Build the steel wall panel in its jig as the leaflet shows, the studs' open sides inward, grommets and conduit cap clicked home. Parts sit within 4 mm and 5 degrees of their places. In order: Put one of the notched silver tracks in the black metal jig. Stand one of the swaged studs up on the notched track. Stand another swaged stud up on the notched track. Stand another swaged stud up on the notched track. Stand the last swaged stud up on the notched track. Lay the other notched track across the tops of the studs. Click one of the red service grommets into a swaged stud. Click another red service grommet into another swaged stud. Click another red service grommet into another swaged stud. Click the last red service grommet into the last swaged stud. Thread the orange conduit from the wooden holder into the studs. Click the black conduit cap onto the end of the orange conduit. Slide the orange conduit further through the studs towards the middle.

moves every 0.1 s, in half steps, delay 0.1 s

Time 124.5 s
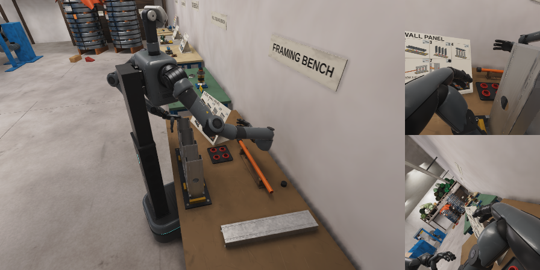C535 R546679529407502536536500593096t517482619i530611621m506612622r481612618e508639469 L452705568538567436409514461096t517518619i530389621m506388622r482388618e344622604

R500516500e496526491 L500516500e497520498
hold
hold
hold
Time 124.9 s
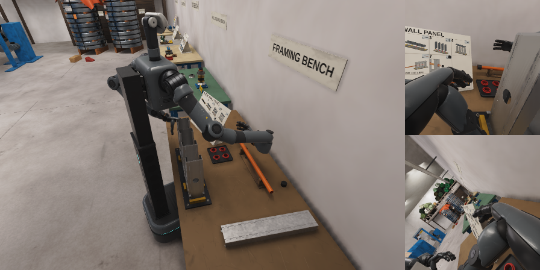C535 R546683529407502536536500593096t517482619i530611621m506612622r481612618e507644468 L452709568538567436409514461096t517518619i530389621m506388622r482388618e343627603

hold
R510504485493506501500
R521508470486514501500
R526510457478520502500
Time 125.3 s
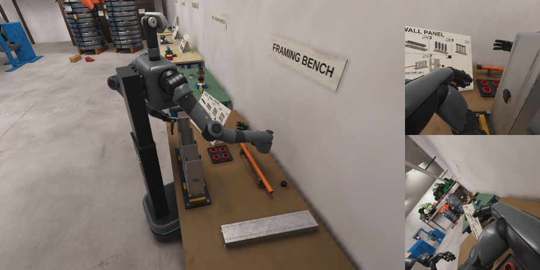C535 R547684528407502538538502593096t517482619i530611621m506612622r481612618e507644467 L452709568538567436409514461096t517518619i530389621m506388622r482388618e343627603

R528510449476524503500
R529510448474526502500
R527510451472524501500
R525510455472524501500
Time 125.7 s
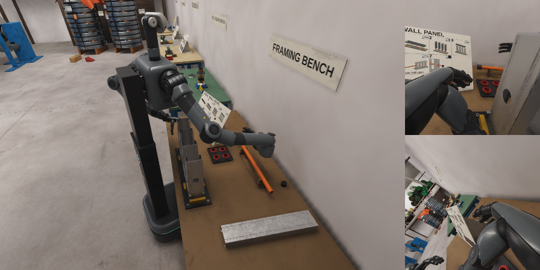C535 R553686518415509552553518583096t517482619i530611621m506612622r481612618e504640458 L452709568538567436409514461096t517518619i530389621m506388622r482388618e343627603

R525512455472524501500
R523512454472524501500e482468458
R522510453474524502500e484466459
R518512451474524502500e483466461
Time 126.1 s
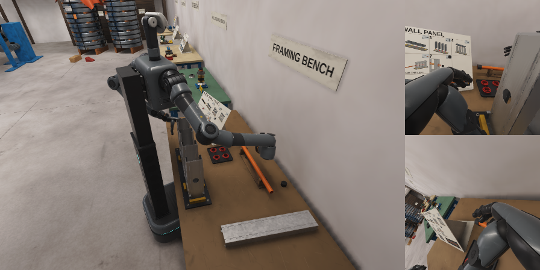C535 R559689508425521563566534567096t517482619i530611621m506612622r481612618e500634449 L452709568538567436409514461096t517518619i530389621m506388622r482388618e343627603

R517514452472524501500
R517512452472522501500
R515512451472522501500
R514514450472524501500
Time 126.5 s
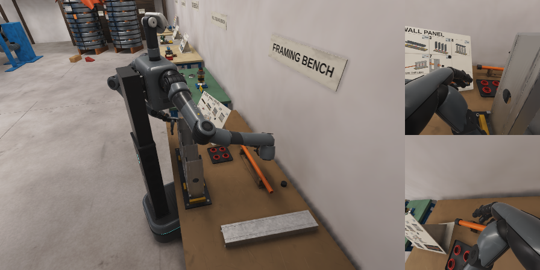C535 R564692497437534570576547546096t517482619i530611621m506612622r481612618e496627441 L452709568538567436409514461096t517518619i530389621m506388622r482388618e343627603

R512516449471524502500
R512516449471522502500
R511518447471522502500
R509518446471522502500
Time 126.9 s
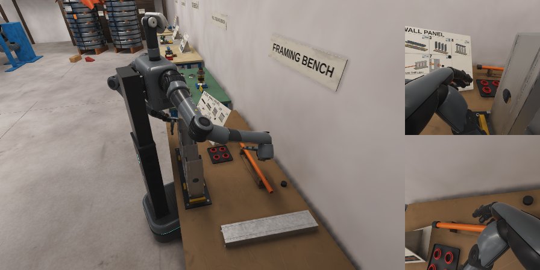C535 R567696486449548571581555521096t517482619i530611621m506612622r481612618e493619436 L452709568538567436409514461096t517518619i530389621m506388622r482388618e343627603

R508520445472522501500
R506520444472524501500
R505520441471524502500e507454492
R505520441473522503500
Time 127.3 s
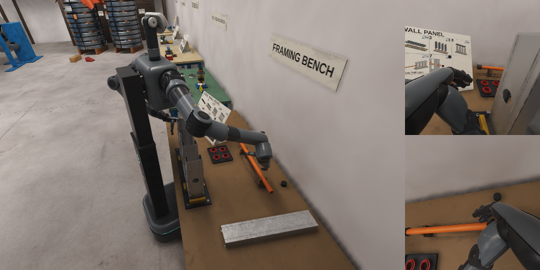C535 R569701474460562567581558494096t517482619i530611621m506612622r481612618e492610433 L452709568538567436409514461096t517518619i530389621m506388622r482388618e343627603

R504520438473524503500
R503522437471524502500
R501520436472524501500
R500520434474524502500
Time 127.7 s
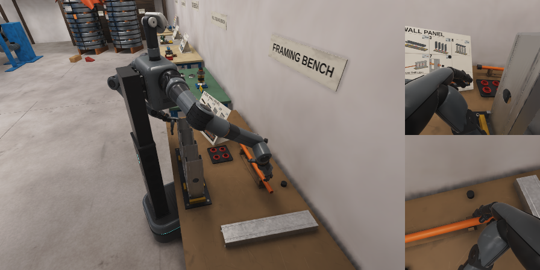C535 R570705460470575559576556468096t517482619i530611621m506612622r481612618e493602432 L452709568538567436409514461096t517518619i530389621m506388622r482388618e343627603

R499520431474524502500
R500520429472524501500
R500520427472526501500
R500520427475526500500
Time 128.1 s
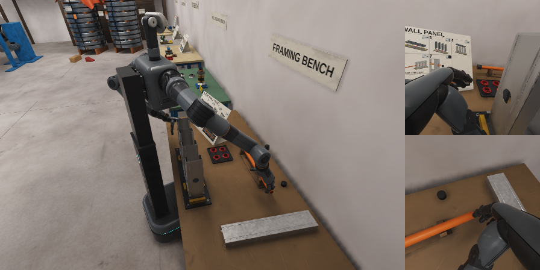C535 R571710445478585548568548445096t517482619i530611621m506612622r481612618e494599432 L452709568538567436409514461096t517518619i530389621m506388622r482388618e343627603

R498520426475526500500
R499518424475528500500
R501516423474528497500
R503516424474526497500
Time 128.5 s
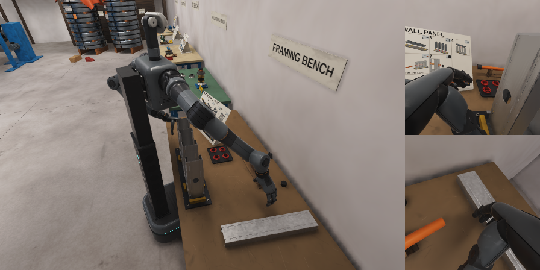C535 R571714428486593534554536424096t517482619i530611621m506612622r481612618e494602432 L452709568538567436409514461096t517518619i530389621m506388622r482388618e343627603

R503514424476526498500
R504512427477528496500
R506514428475528495500
R507516430475528495500
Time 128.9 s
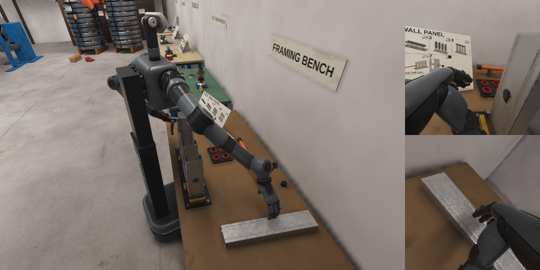C535 R572717411494598519538520410096t517482619i530611621m506612622r481612618e494609433 L452709568538567436409514461096t517518619i530389621m506388622r482388618e343627603

R508520436478526495500
R508526452480522496500
R508530470484516496500
R504522489492508498500
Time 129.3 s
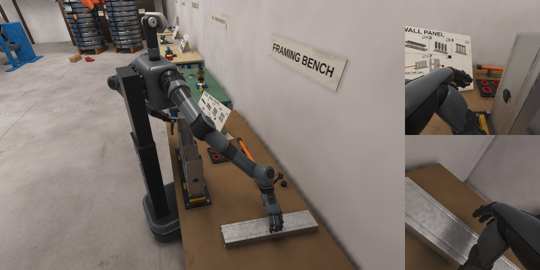C535 R573722397499600503520504402096t517482619i530611621m506612622r481612618e496620438 L452709568538567436409514461096t517518619i530389621m506388622r482388618e343627603

R501508498
hold
hold
hold
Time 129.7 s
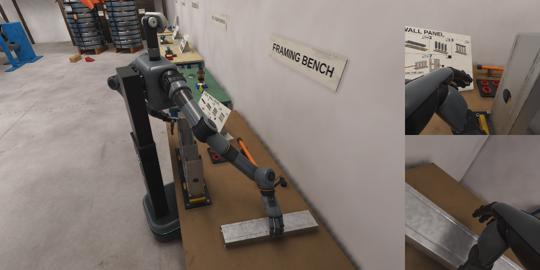C535 R574725395500600500517500401096t517482619i530611621m506612622r481612618e498624441 L452709568538567436409514461096t517518619i530389621m506388622r482388618e343627603

R498522499
R498542499
R499546502
R502538501
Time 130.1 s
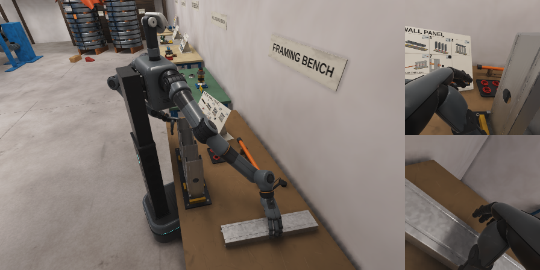C535 R573729395500600500517500401096t517482619i530611621m506612622r481612618e499629444 L452709568538567436409514461096t517518619i530389621m506388622r482388618e343627603

R499528502
R499516502
R500506500
hold
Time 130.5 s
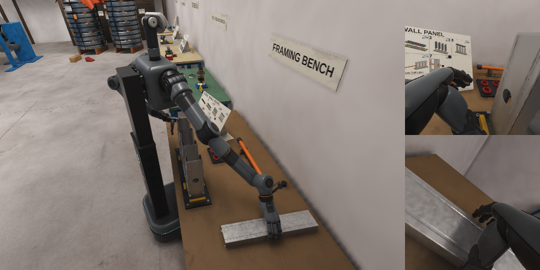C535 R573735395500600500517500401096t517482619i530611621m506612622r481612618e501635451 L452709568538567436409514461096t517518619i530389621m506388622r482388618e343627603

hold
Rt500504502i500498502m500497502r500497502
Rt500506503i500496503m500495503r501495503
Ri499494503m500495502r501495502
Rt500505502i499493503m500494501r501494501
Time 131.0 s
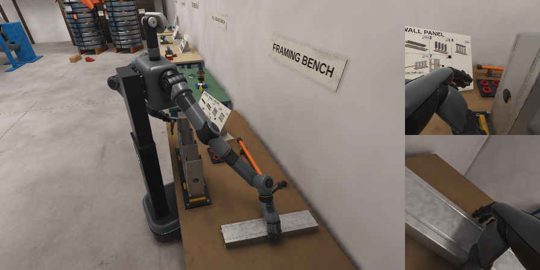C535 R573736395500600500517500401096t517485621i529610622m506610624r482610620e501635451 L452709568538567436409514461096t517518619i530389621m506388622r482388618e343627603

Rt499504501i499495502m500494500r500495500
Rt499504501i500496501m500495500r501494500
Rm500495500r501494500
Rt500505501i500501500m500495500r501494500
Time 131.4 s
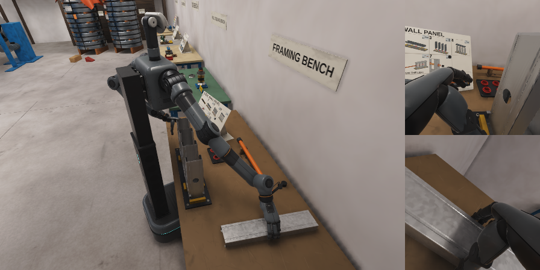C535 R573735395500600500517500401095t517491623i529603624m506602625r482602621e501635451 L452709568538567436409514461096t517518619i530389621m506388622r482388618e343627603

Rm500495500r501494500
Rt500502500m500495500r501494500
Rt500508502i500497501m500498500r500498501
Rt501527502i499486503m500493500r500496501
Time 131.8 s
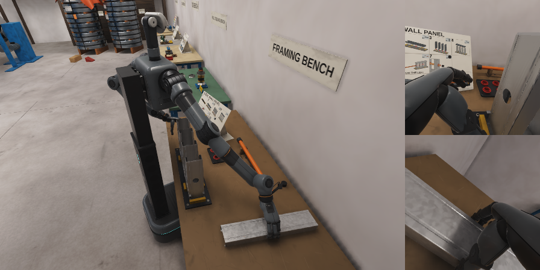C535 R573735395500600500517500401091t517493623i529603625m506597624r483597620e501635451 L452709568538567436409514461096t517518619i530389621m506388622r482388618e343627603

Rt502545500i498478504m500489500r500493501
Rt502550497i498476503m500486500
Rt502548496i498476503m500484500
Ri498476503
hold
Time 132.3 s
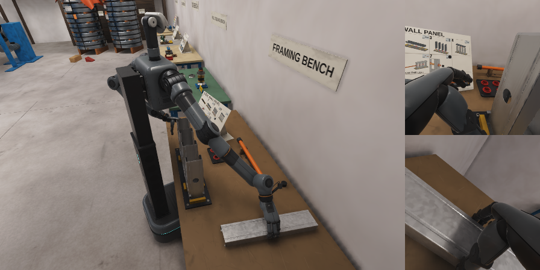C535 R573735395500600500517500401085t516497624i528599626m506597625r483597621e501635451 L452709568538567436409514461096t517518619i530389621m506388622r482388618e343627603

hold
R500488500
R499470497
R499450497e487448449
R500434500
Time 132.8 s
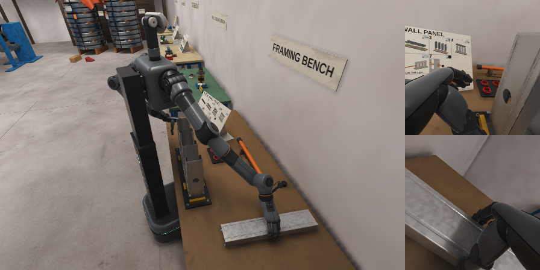C535 R573733395500600500517500401085t516497624i528599626m506598625r483598621e500633448 L452709568538567436409514461096t517518619i530389621m506388622r482388618e343627603

R499432502
R500440500
R500464500
hold
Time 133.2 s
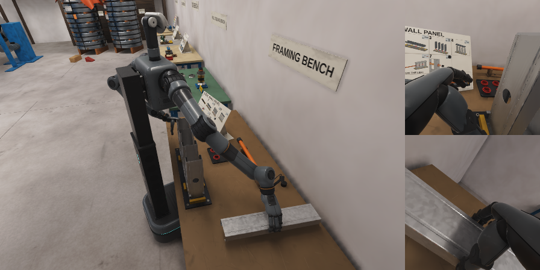C535 R573721395500600500517500401085t516497624i528599626m506598625r483598621e497620438 L452709568538567436409514461096t517518619i530389621m506388622r482388618e343627603

hold
hold
R499494502t504547496r500491501
hold
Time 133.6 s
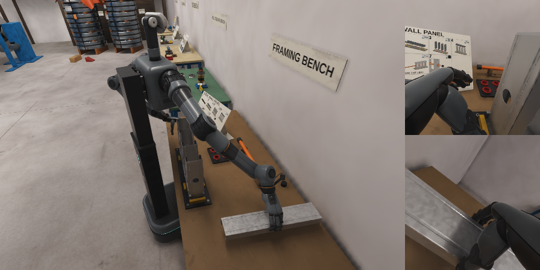C535 R574720395500600500517500401085t516497624i528599626m506598625r483598621e496619438 L452709568538567436409514461096t517518619i530389621m506388622r482388618e343627603

L499494513
R500496500 L503484536502500501500
L508474559506498501500
L510466577506498501500
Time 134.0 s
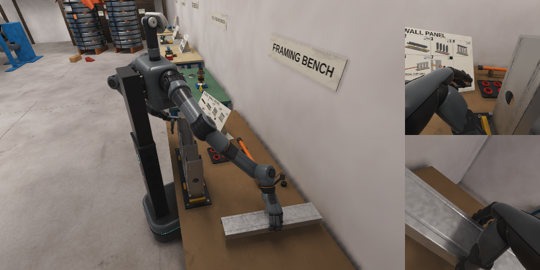C535 R574720395500600500517500401085t517497624i528599626m506597625r483597621e496619438 L452707571538568437409514461096t517518619i530389621m506388622r482388618e343626605

L510462585506498501500
L511462588507498499500
L509466578507498499500
L508472564504498500500
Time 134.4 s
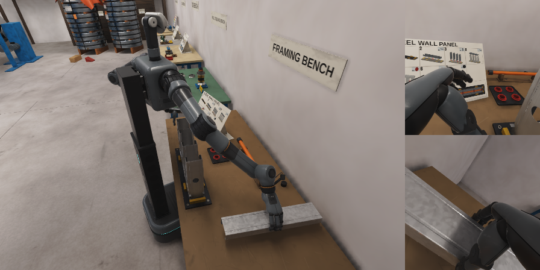C535 R574720395500600500517500401085t517497624i528599626m506597625r483597621e496619438 L455700589538571441409516460096t517518619i530389621m506388622r482388618e342619614

L505480541504498500500
L501492519
L500498504
hold
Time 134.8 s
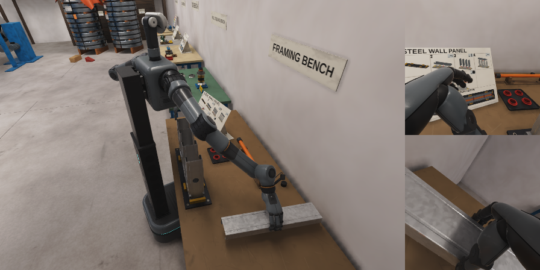C535 R574720395500600500517500401085t517497624i528599626m506597625r483597621e496619438 L456695598538573443410517460096t517518619i530389621m506388622r482388618e342615619

hold
B497500497
B489500488
B477501473
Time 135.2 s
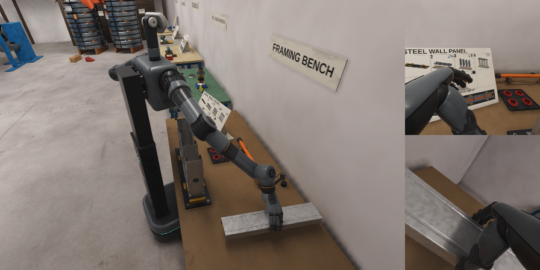C535 R573720394500600500517500401085t517497624i528599626m506597625r483597621e496619438 L456695598539573444410517460096t517518619i530389621m506388622r482388618e342616619

R491494495500502500500i499477502r500492501 B465501458
R487494491i499477502r500492501 L490498494 B454502447
R490494494i499477502r500492501 L491498495 B446503439
Ri499478502r500492501 B440504432
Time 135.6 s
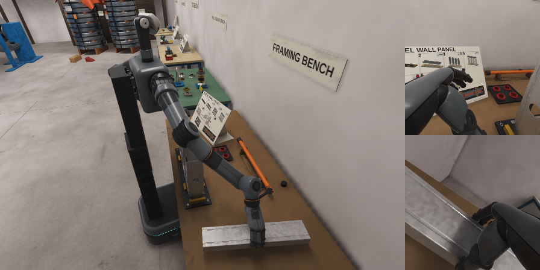C535 R544720372499600500505500400084t517497624i528598626m506598625r483597621e472619424 L451695588532573440406516470096t517518619i530389621m506388622r482388618e339616621

Ri499478503r500492501 B437504430
B436504430
B437504431
B441504434
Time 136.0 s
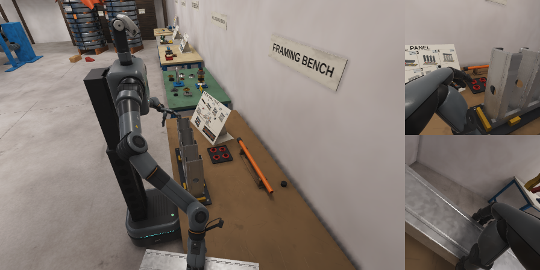C535 R481720340500600500484500401085t517497624i528599626m506598625r483598621e422619405 L435695570519573434402517491096t517518619i530389621m506388622r482388618e333616626

B447503442
B455502452
Rt502546496i499477503r500492501 L504502505499500502500 B465502464
R509496505i499477503r500492501 B477501476
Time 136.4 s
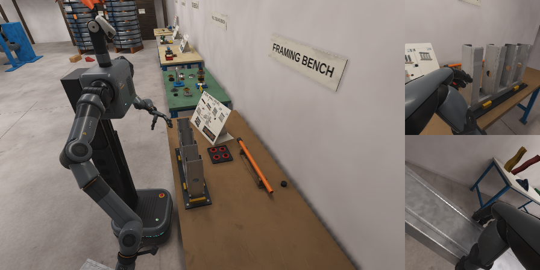C535 R421720323500600500466500406085t517497624i528600625m506598625r483598621e376619398 L418695557507573432402517509096t517518619i530389621m506388622r482388618e329616631

Ri499477503r500492501 B490501490
R512498502i499477503r500492501
Ri499477503r500492501
R503496502499500502500i499477503r500492501
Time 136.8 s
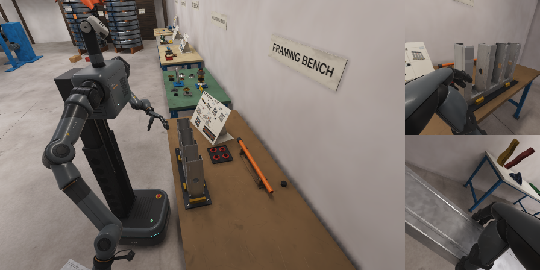C535 R407719321500600500462500407085t517497624i528600625m506598625r483598621e365619398 L414695555503573432402517513096t517518619i530389621m506388622r482388618e328616633

Ri499477503r500492501 L496500503
Ri499477503r500492501
Ri499477503r500492501
Ri499477503r500492501
